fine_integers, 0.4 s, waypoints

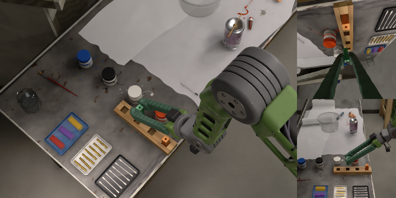R 573 473 106, 55 54 -64, -70 71 0, 17. Camera -2 422 1433, 42 2 -91, -7 -100 -5
57250,47253,10601,-8725,21233,4133,1673

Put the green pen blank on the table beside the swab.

66539,34020,12430,-7751,21464,3643,0
